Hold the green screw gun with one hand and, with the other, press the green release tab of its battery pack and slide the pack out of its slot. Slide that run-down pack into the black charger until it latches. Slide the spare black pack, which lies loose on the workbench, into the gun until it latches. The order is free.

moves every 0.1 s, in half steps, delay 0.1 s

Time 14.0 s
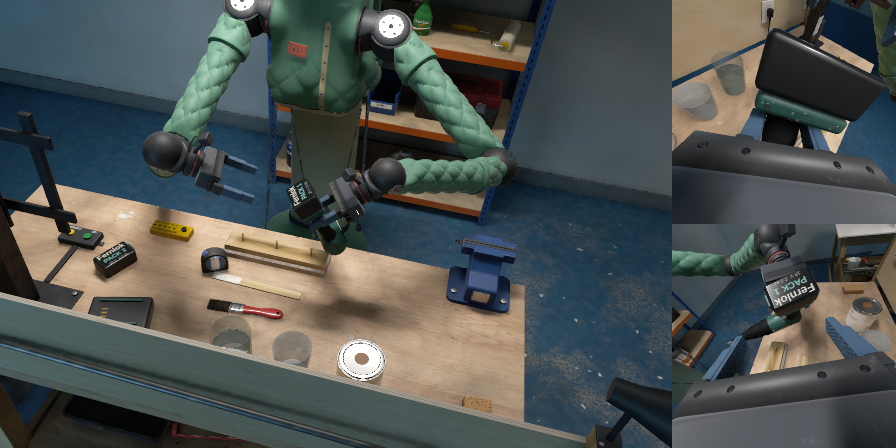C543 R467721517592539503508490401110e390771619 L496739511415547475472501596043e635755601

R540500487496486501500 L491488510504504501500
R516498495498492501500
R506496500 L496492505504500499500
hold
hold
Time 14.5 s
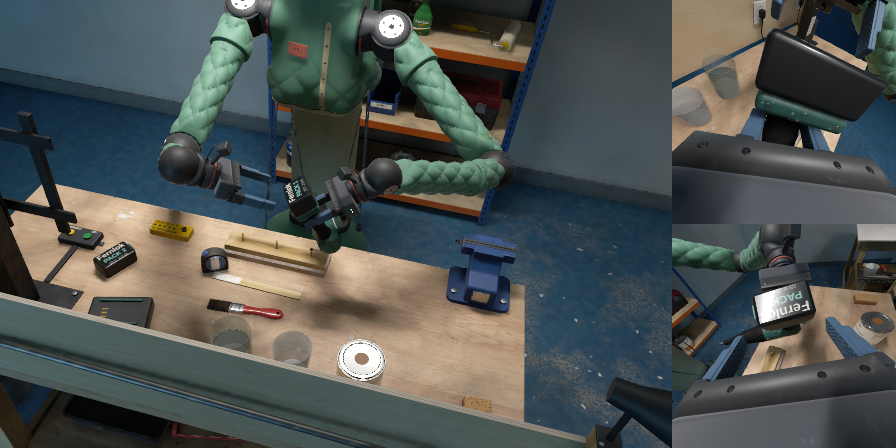C543 R475722514591540512518487402110e399766613 L494739512414547478475501597043e633756600

R499496502 L501492502506500500500
hold
L501490504
hold
hold
R496496505
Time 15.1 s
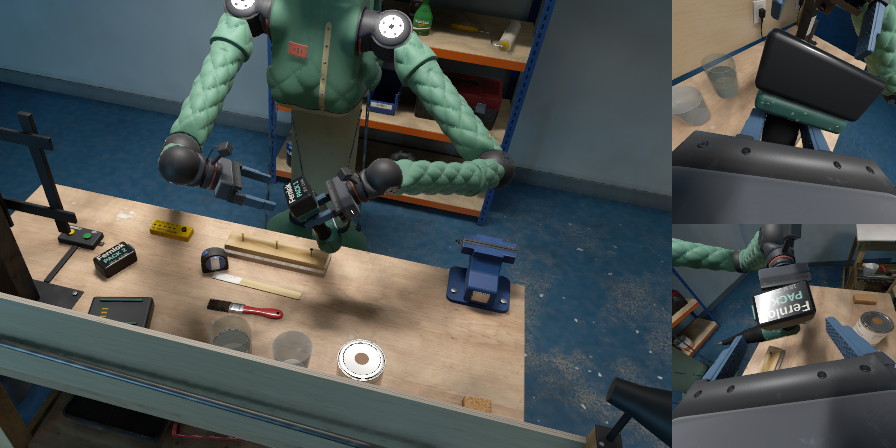C543 R475722514591540511518487402110e399766613 L494739512414547478475500597043e633756599

R496494507 L498492506
R496492507
hold
hold
hold
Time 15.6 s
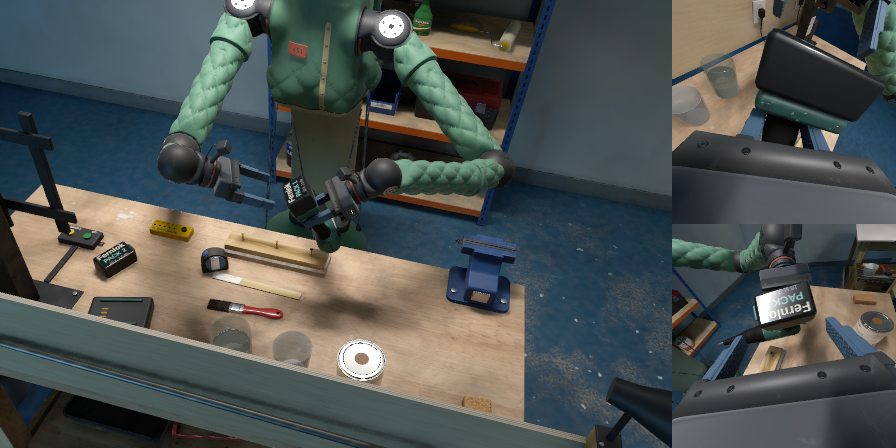C543 R475721514591540511518487402110e398766613 L494739512414547478475500597043e633756599

R516506503498496499500
R533514502496492501500
R539516503498494501500
R532512506498496499500
R529510507
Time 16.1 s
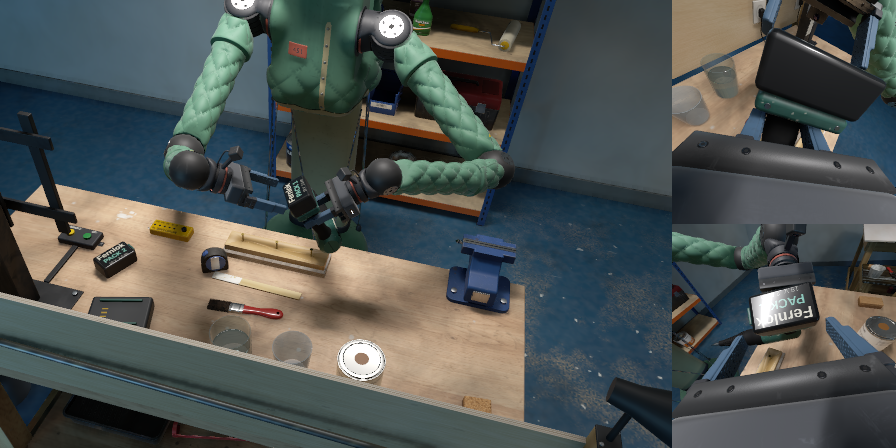C543 R482725514590540515522486404110e403766612 L494739512414547478475500597043e633756599

R529510509
R529510509
R523506507
R513502506
hold
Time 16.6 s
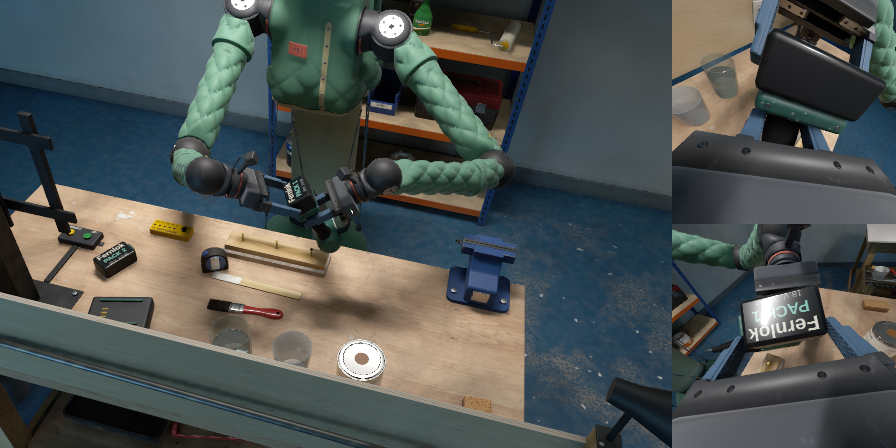C543 R489728515590540515523485404110e406769612 L494739512414547478475500597043e633756599

hold
hold
R499496504500500500460
R499496504500500500460
R499496504500500500460
R498496506500500500490
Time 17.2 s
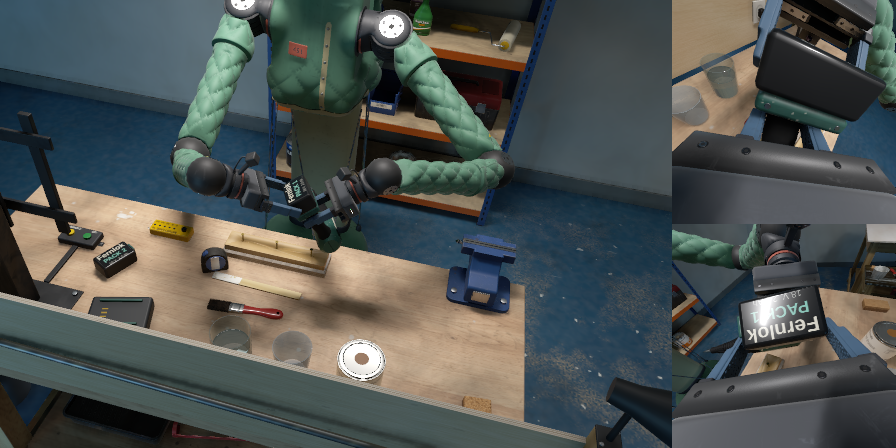C543 R489728515590540515522485404101e406769612 L494739512414547478475499597043e633756599

R494490505500500500490e513492491
R490480505500500500490
R486472506
R482468505
R482468505
